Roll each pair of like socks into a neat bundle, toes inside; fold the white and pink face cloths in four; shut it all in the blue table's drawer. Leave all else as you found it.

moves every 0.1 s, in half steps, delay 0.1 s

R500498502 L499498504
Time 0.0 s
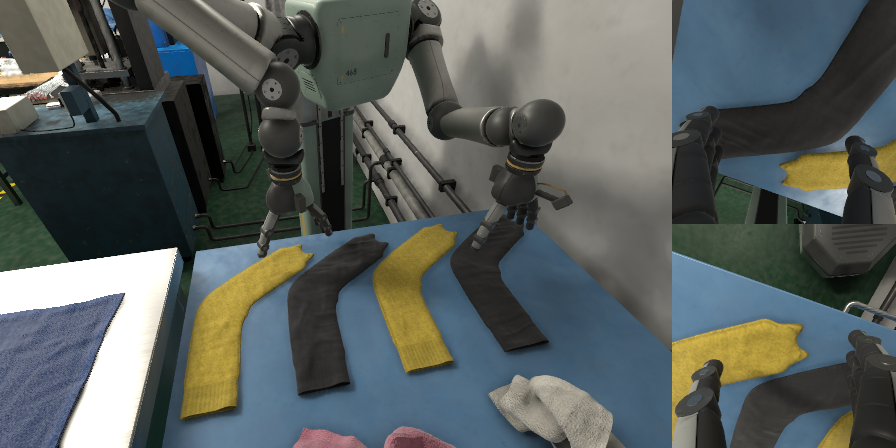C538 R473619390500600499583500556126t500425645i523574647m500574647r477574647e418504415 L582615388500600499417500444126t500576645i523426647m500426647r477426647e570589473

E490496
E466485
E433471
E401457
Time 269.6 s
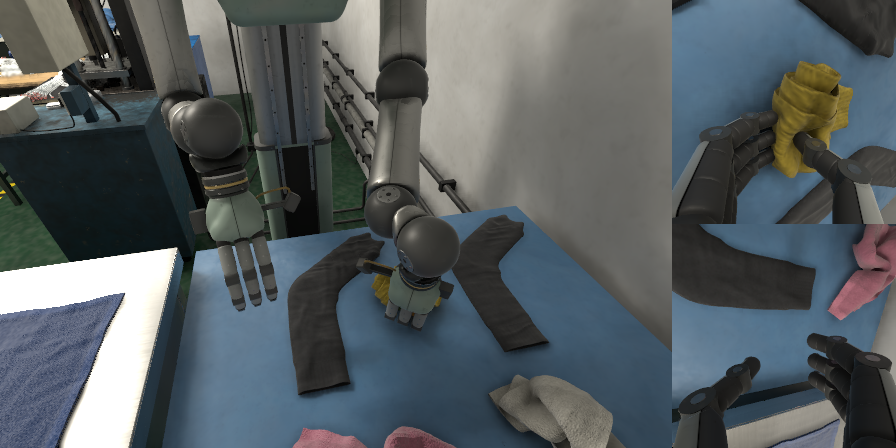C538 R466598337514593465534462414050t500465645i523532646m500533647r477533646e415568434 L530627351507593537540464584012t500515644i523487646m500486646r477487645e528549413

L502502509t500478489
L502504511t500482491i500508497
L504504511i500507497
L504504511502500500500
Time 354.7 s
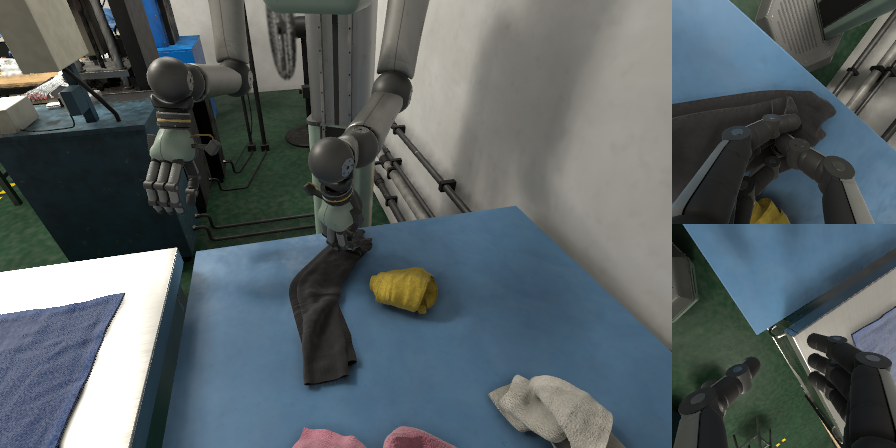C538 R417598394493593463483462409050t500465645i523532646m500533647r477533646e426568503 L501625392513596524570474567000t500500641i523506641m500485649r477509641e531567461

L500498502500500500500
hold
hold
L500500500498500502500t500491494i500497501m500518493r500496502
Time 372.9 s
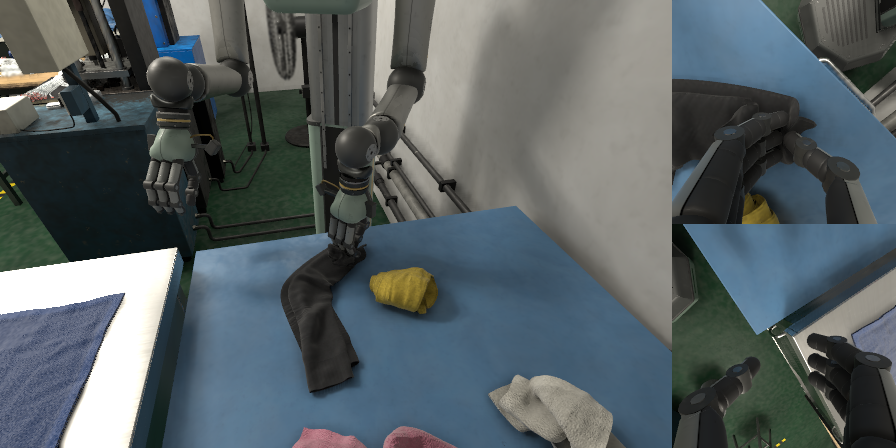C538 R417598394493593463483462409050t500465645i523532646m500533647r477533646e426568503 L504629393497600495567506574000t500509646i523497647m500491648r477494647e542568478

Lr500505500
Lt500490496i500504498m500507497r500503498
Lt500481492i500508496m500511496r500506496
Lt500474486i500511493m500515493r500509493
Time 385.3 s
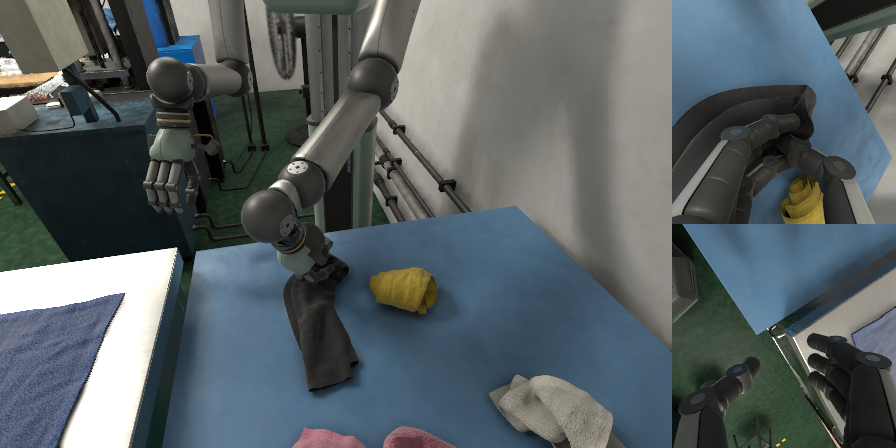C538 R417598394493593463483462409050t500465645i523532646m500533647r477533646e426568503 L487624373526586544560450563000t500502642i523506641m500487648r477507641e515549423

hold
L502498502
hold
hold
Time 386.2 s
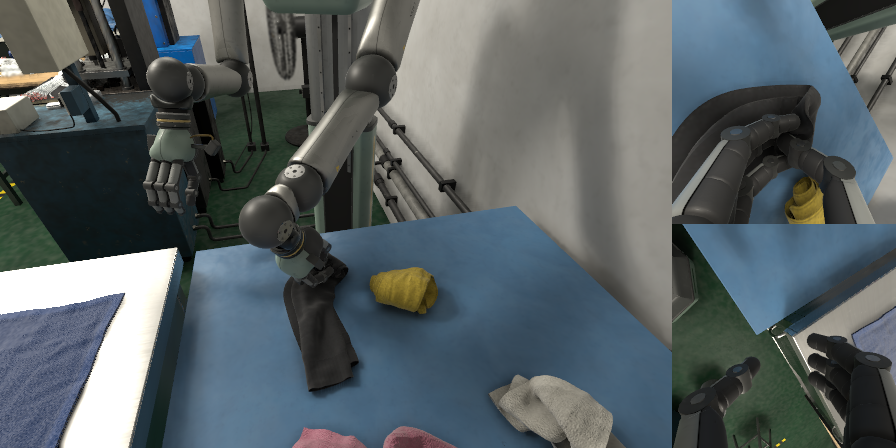C538 R417598394493593463483462409050t500465645i523532646m500533647r477533646e426568503 L487625373526586544560450563000t500502642i523506641m500487648r477507641e515549423

hold
L496502498506500496500t500487492i500497501m500517493r500497501
L492504492510500494500t500501498i500487504m500506497r500486504
L490500490510500494500t500517502i500481504m500494498r500477505
L494498494500500500500t500523503i500476504m500490499r500474505
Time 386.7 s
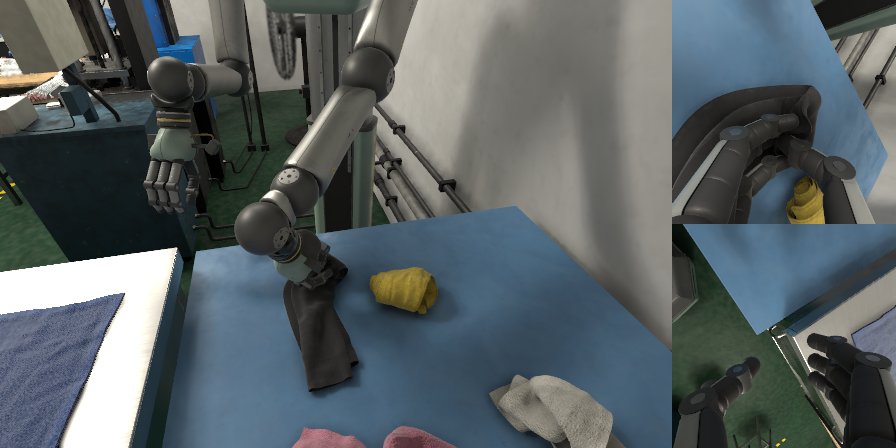C538 R417598394493593463483462409050t500465645i523532646m500533647r477533646e426568503 L486626371529583548558445560000t500503642i523500643m500487648r477501643e510540414

L498494500488500508500t500524503i500480503m500488499r500480503
L504496506480500512500t500514502m500492500
L502494504478500512500t500506501m500497500
L500496502480500512500
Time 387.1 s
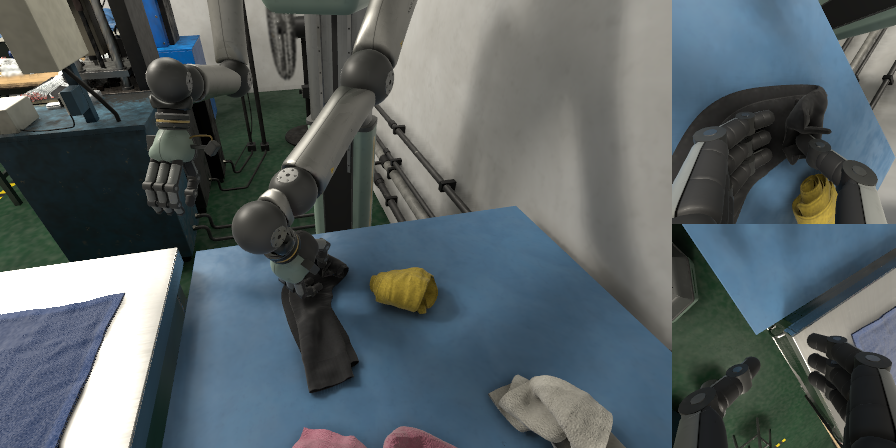C538 R417598394493593463483462409050t500465645i523532646m500533647r477533646e426568503 L485625370524588540561454565030t500525645i523478647m500477646r477479647e515550424

L496496498480500512500i500499500
L496498496482500510500
L496498496486500508500
L496496496490500506500
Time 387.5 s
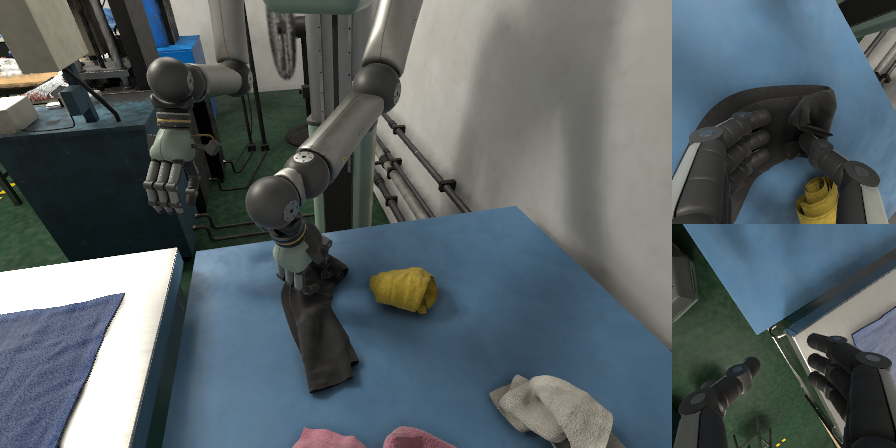C538 R417598394493593463483462409050t500465645i523532646m500533647r477533646e426568503 L484625369516595528564468570031t500525645i523477647m500477646r477477647e519556432

L496496496492500504500
L494498496492500504500
L494500496494500504500
L496498498496500502500
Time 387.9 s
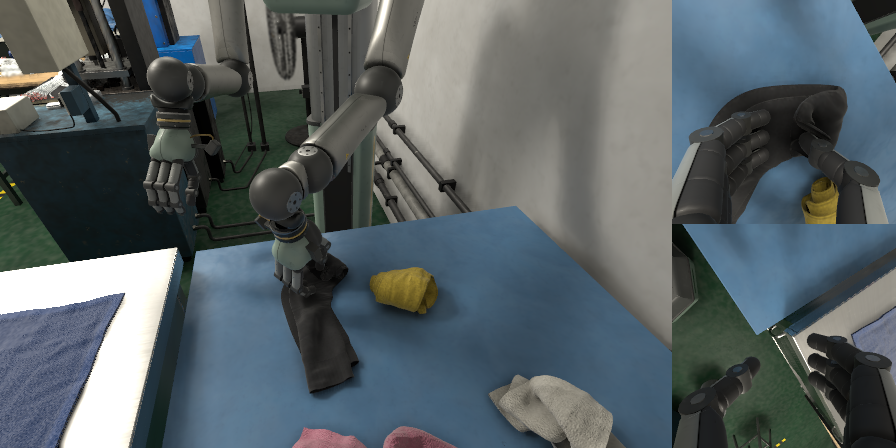C538 R417598394493593463483462409050t500465645i523532646m500533647r477533646e426568503 L482625368513597522565475572031t500525645i523477647m500477646r477477647e520557433

L498496498498500502500
L500486500
L498472500
L498462498
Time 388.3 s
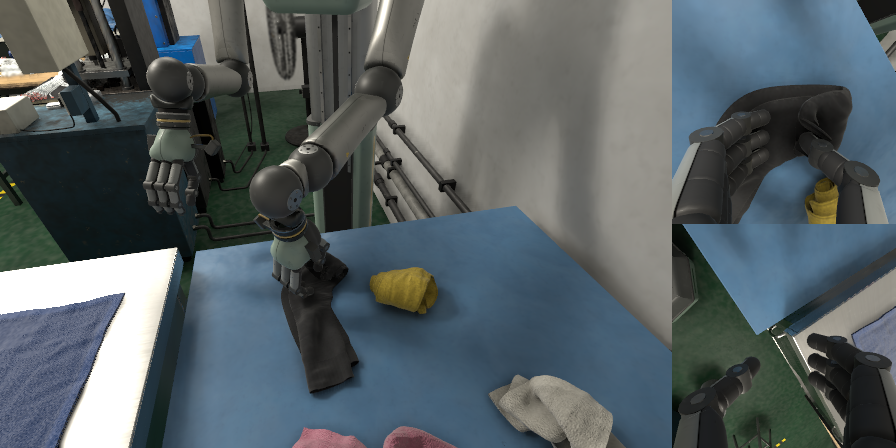C538 R417598394493593463483462409050t500465645i523532646m500533647r477533646e426568503 L482623367512597521565477572031t500525645i523477647m500477646r477477647e520557434

L498458498
L498458498
L498460498
L498474500
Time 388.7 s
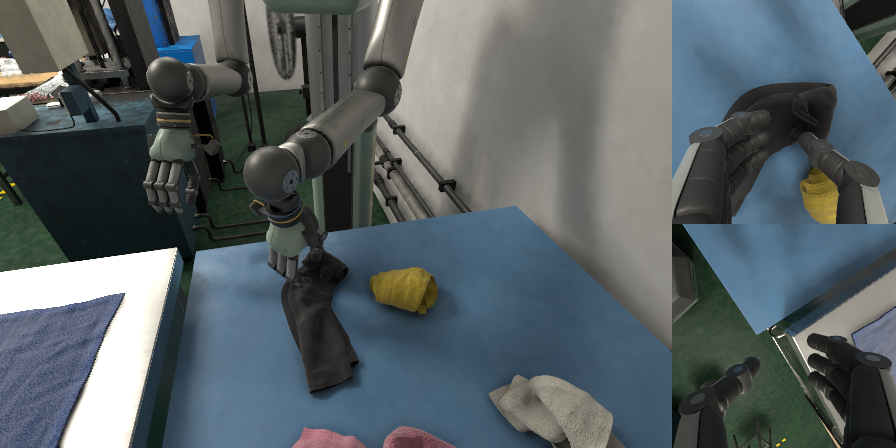C538 R417598394493593463483462409050t500465645i523532646m500533647r477533646e426568503 L481614366512597520565477572031t500525645i523477647m500477646r477477647e519557433

hold
L500498502
hold
L502500504498500500500t500501500i500499500m500499500r500498500
L508506512492500504500t500504500i500495500m500495500r500495500
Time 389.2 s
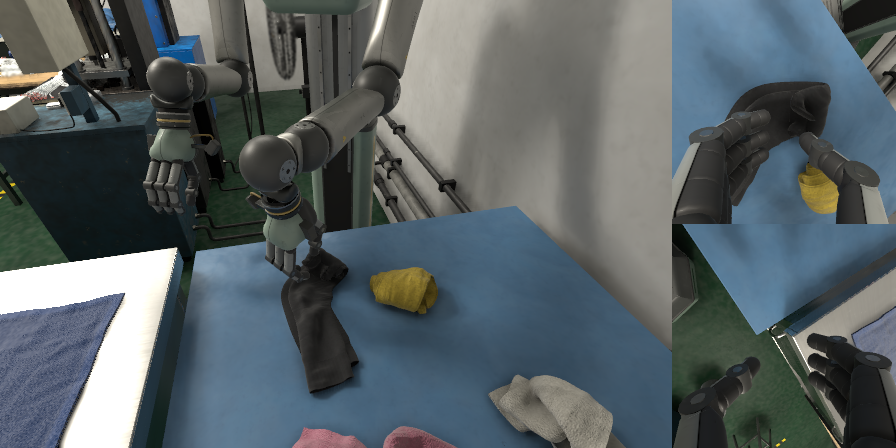C538 R417598394493593463483462409050t500465645i523532646m500533647r477533646e426568503 L481612366512597520565477572031t500525645i523477647m500477646r477477647e519557434

L514512520484500508500t500508500i500492500m500492500r500492500
L518514524480502512500t500510500i500490500m500490500r500490500
L518514526480502512500i500492500
L518514524480500512500
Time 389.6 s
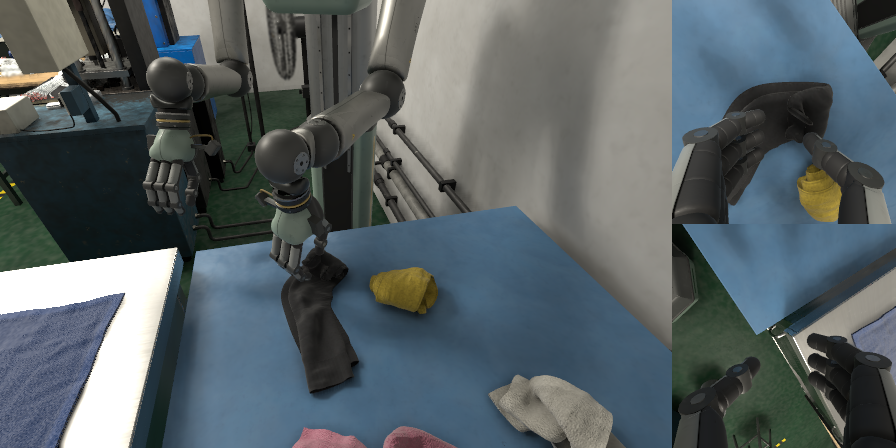C538 R417598394493593463483462409050t500465645i523532646m500533647r477533646e426568503 L483615370506599509567489574046t500532645i523469647m500469647r477469647e525563445

L516516524480500512500
L516518524480502510500
L518518524480502510500
L516516524482500512500
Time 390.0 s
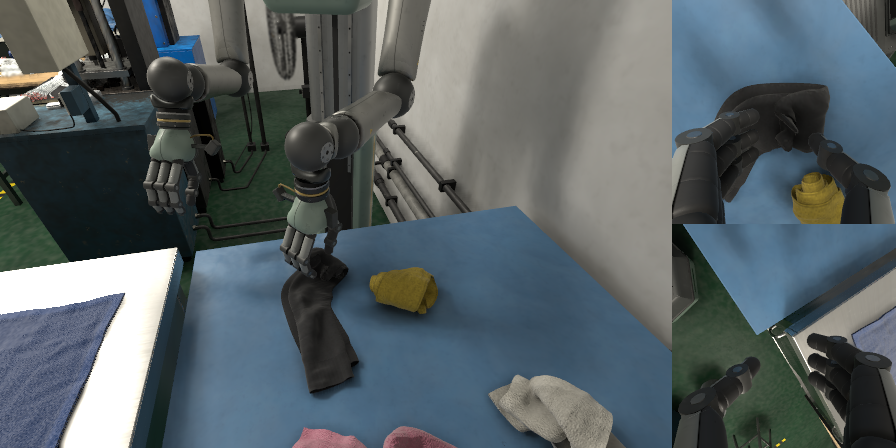C538 R417598394493593463483462409050t500465645i523532646m500533647r477533646e426568503 L487619374498600494567506574052t500535645i523466647m500466647r477466647e534567458

L516516524482500512500
L514520520486502508500
L510524512
L506526508498500500500
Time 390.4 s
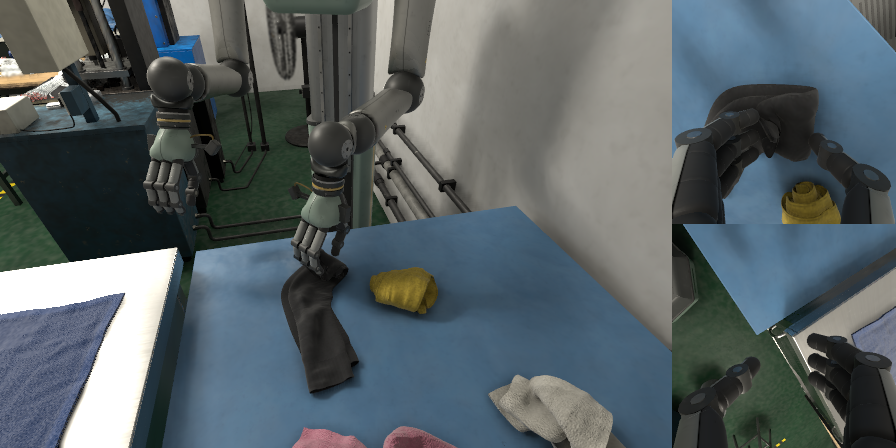C538 R417598394493593463483462409050t500465645i523532646m500533647r477533646e426568503 L490623378491598483567519572052t500536645i523466647m500466647r477466647e540568467

L504526506
L504518504
L502506504
hold
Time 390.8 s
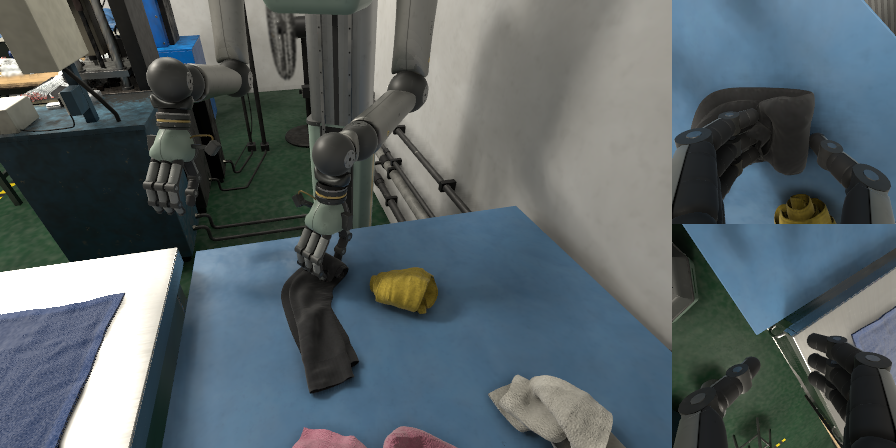C538 R417598393493593463483462409050t500465645i523532646m500533647r477533646e426568503 L490627379491598483567519572052t500535645i523465647m500466647r477466647e542568467

Lt500501500
hold
Lt500499500i500502500m500501500r500502500
L500500500498500502500t500495500i500505500m500505500r500505500
L498500500t500492500i500509500m500508500r500509500
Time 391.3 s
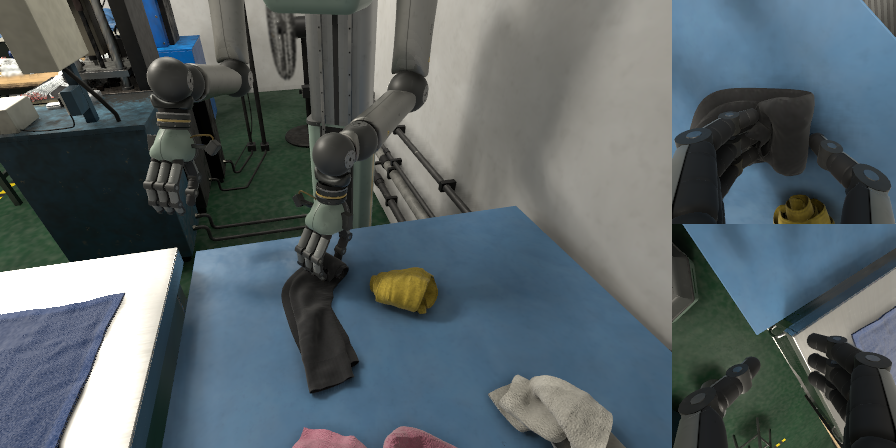C538 R417598394493593463483462409050t500465645i523532646m500533647r477533646e426568503 L490627379491598483567519572050t500535645i523467647m500467647r477467647e541568467

L498500500496500502500t500489500i500511500m500511500r500511500e508500494
L498500498496500502500t500488500i500512500m500512500r500512500
L498500498496500502500t500488500i500512500m500512500r500512500
L498500498494500504500t500488500i500513500m500512500r500512500
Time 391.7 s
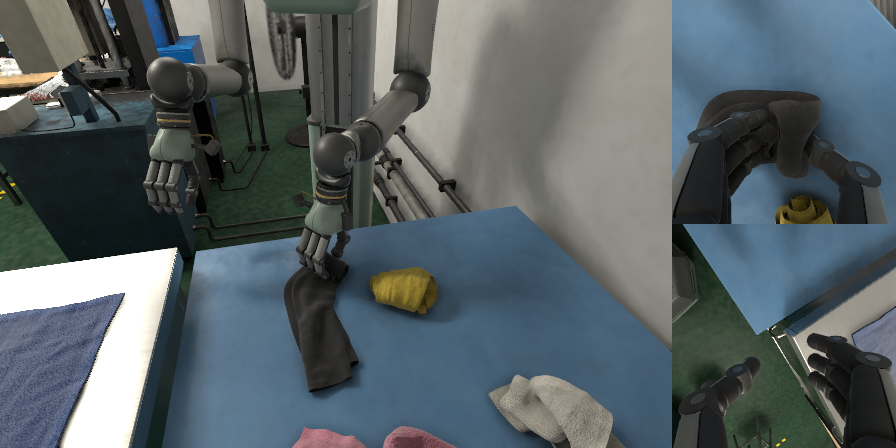C538 R417598394493593463483462409050t500465645i523532646m500533647r477533646e426568503 L490628378489597480567522571026t500523645i523478647m500480647r477479647e543568467

L498498500494500504500t500494499i500503499m500502499r500503499
L498498500494500502500t500487495i500508497m500507498r500508497
L498500500494500502500t500479490i500512495m500511496r500512495
L498500500494500504500t500476489i500515495m500514496r500514495
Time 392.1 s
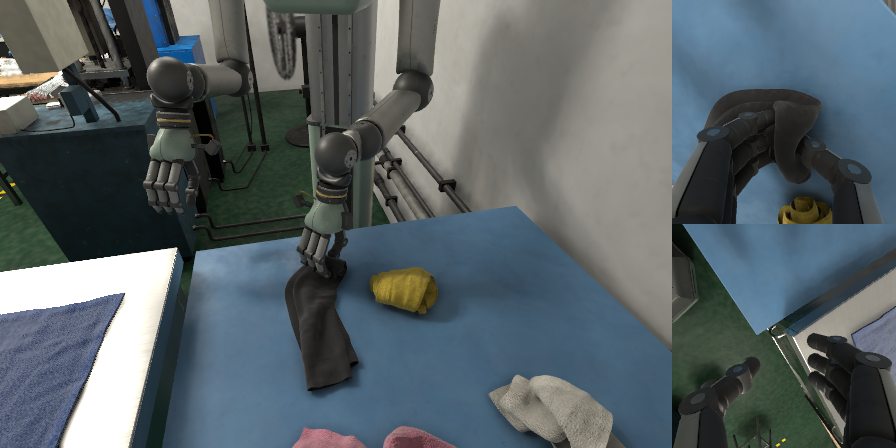C538 R417598394493593463483462409050t500465645i523532646m500533647r477533646e426568503 L489628378487596476566526570010t500513643i523486645m500486646r477488645e545568468

L498500500492500506500t500481491i500511496m500512496
L498500500490500506500i500509497
L498500500488500506500m500514495r500508497
L498500500488500506500
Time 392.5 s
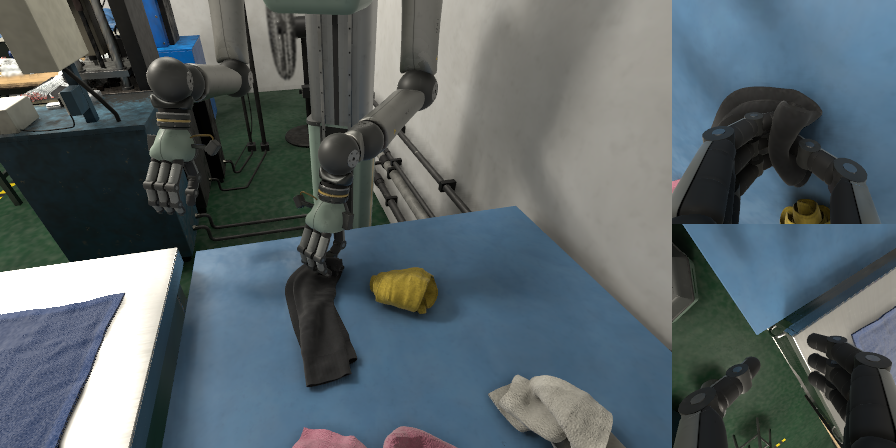C538 R417598394493593463483462409050t500465645i523532646m500533647r477533646e426568503 L489628377483594469565534568008t500510642i523490645m500485646r477491644e549568470

L498500500486500508500
L500500500484500508500
L500500502488500506500i500509497
Lt500483492r500508497
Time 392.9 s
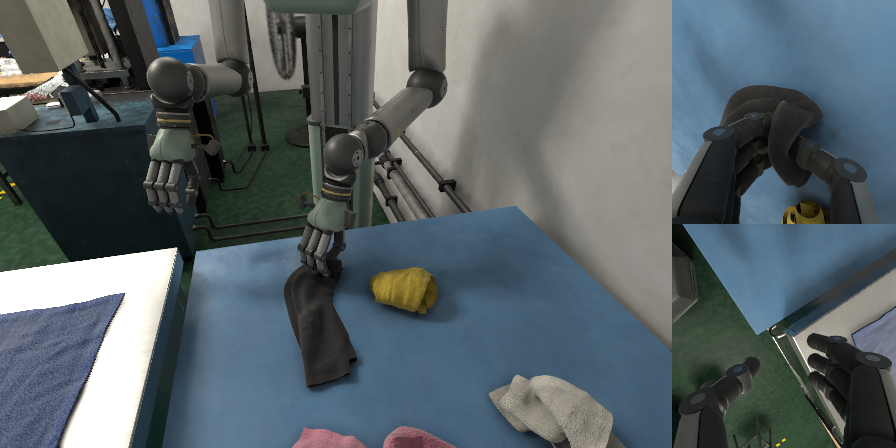C538 R417598394493593463483462409050t500465645i523532646m500533647r477533646e426568503 L488628377479589460563544565008t500510642i523490645m500485647r477491645e555567472

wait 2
Lr500509497
hold
L498500500m500515494
hold
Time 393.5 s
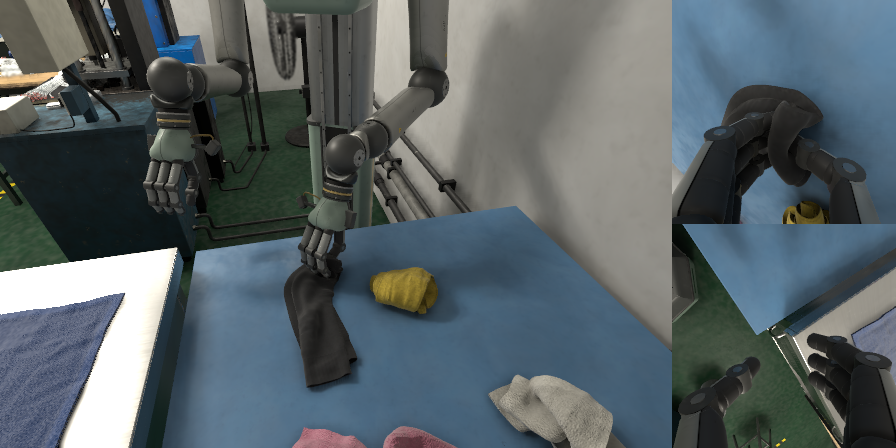C538 R417598394493593463483462409050t500465645i523532646m500533647r477533646e426568503 L488628377478589460562544564008t500510642i523490645m500484647r477491645e555567472

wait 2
Lm500515495
L502498504502500498500
L506494512508500496500
L510490516512500494500t500484492
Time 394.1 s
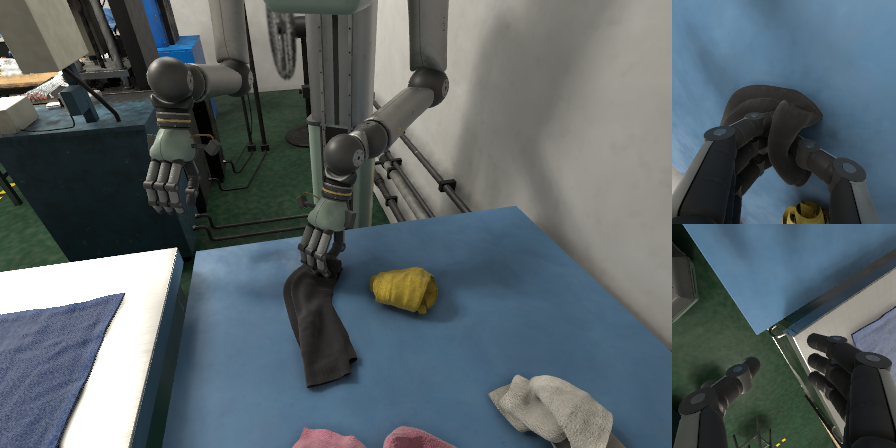C538 R417598394493593463483462409050t500465645i523532646m500533647r477533646e426568503 L489628377479590462563542566008t500510642i523490645m500485647r477492645e554567472

L510490518512500494500t500485493m500514495r500508497
L510490516514500494500
L510492516516500492500i500508497
L508492516518498490500
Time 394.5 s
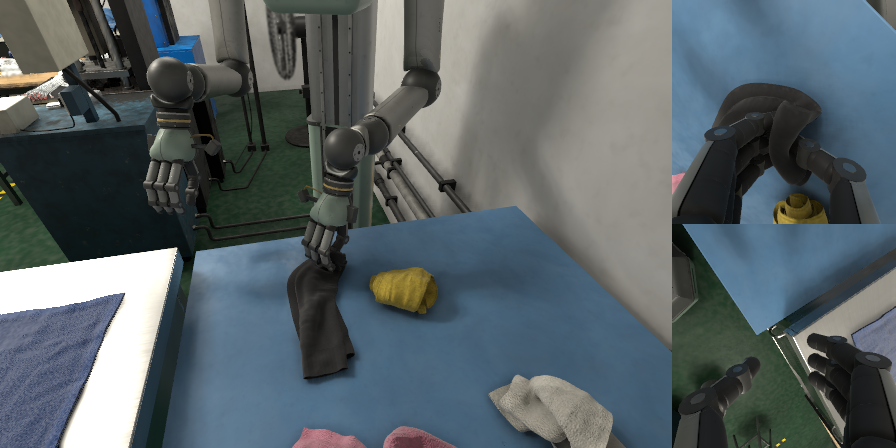C538 R417598394493593463483462409050t500465645i523532646m500533647r477533646e426568503 L491626381484595472565531569009t500511643i523490645m500485647r477492645e549568473

L508492514520496490500r500507497
L508492512520496490500t500485493
L506492510520496488500
L504492506520496488500m500513495
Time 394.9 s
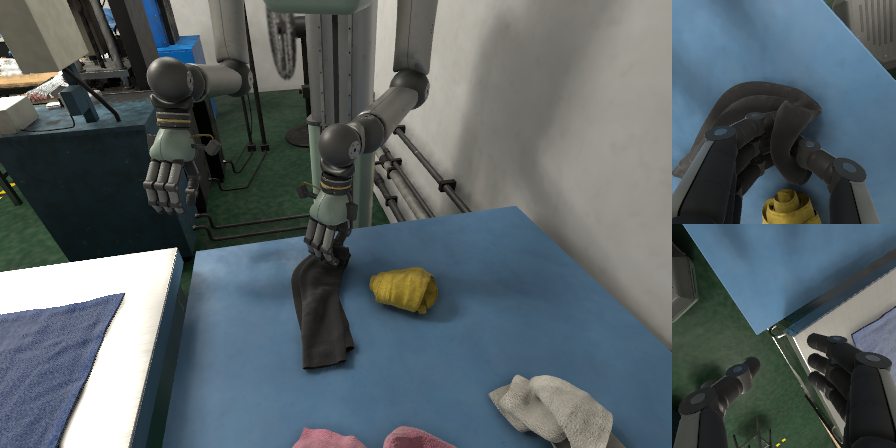C538 R417598394493593463483462409050t500465645i523532646m500533647r477533646e426568503 L493625384492599486565515575009t500511643i523490645m500485647r477492645e542568470

L500490500518494490500t500485493
L496490496518494490500i500507498m500512496r500506498
L496490494520494488500t500486493i500506498
L496492494520494488500
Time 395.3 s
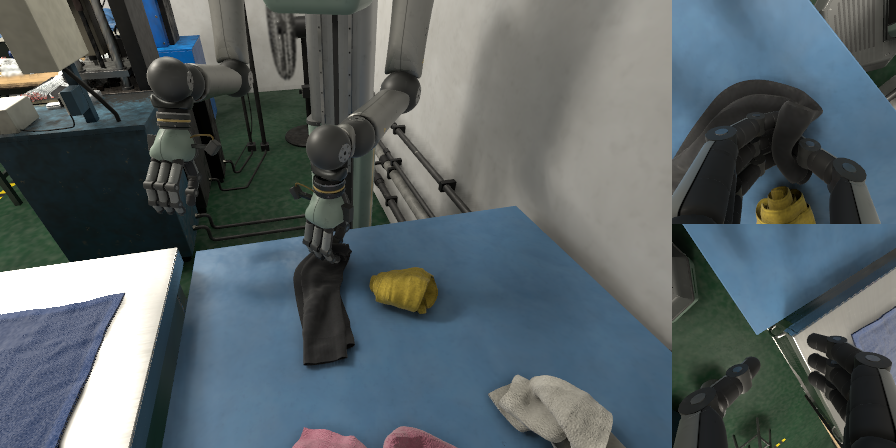C538 R417598394493593463483462409050t500465645i523532646m500533647r477533646e426568503 L492623383500600500562499578008t500512644i523491645m500486647r477492645e535568463

L496492494518492490500t500486494
L494492492516492490500m500511496r500505498
L494492490518492488500t500487494
L494494490518492488500t500487494i500505498m500510497
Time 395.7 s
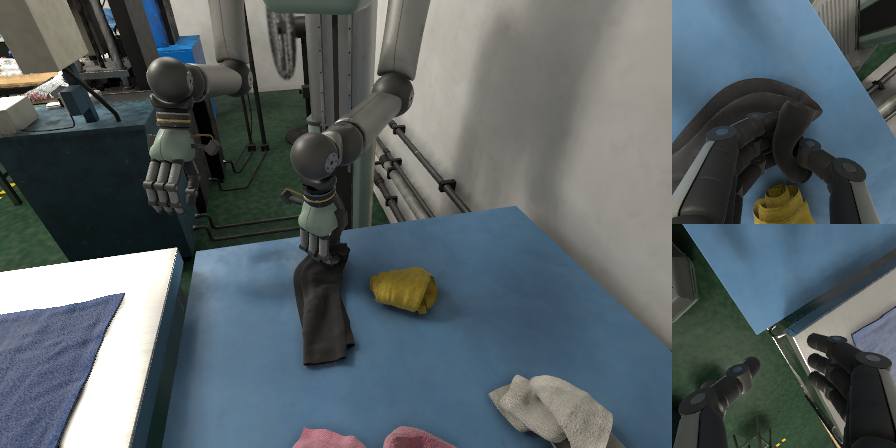C538 R417598394493593463483462409050t500465645i523532646m500533647r477533646e426568503 L491622381508599514557484581008t500512644i523491645m500486647r477493645e529566453

L492496488516492488500r500504498
L492496488516492488500t500488495
L492496490516492488500
L492498490516490488500t500489495i500504498m500509497
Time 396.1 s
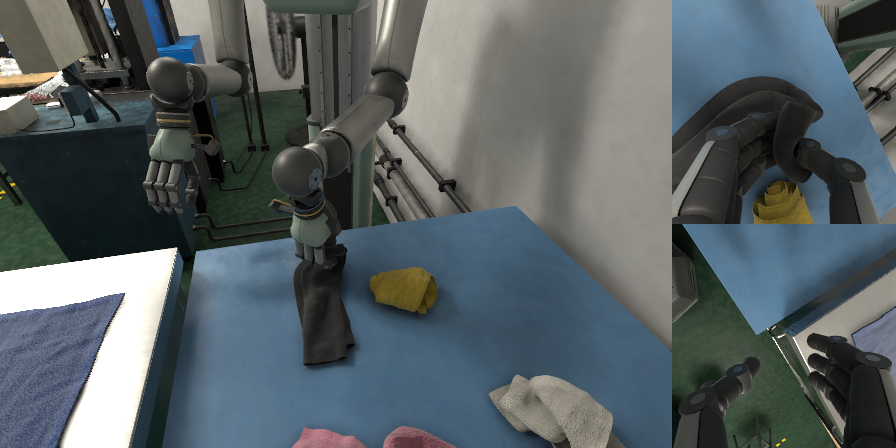C538 R417598394493593463483462409050t500465645i523532646m500533647r477533646e426568503 L490621379516595527550469581008t500512644i523491645m500487647r477493645e524562443

L494500490516492486500r500503499
L494502490516494486500i500504499
L494504490516492488500
L494504490516492488500
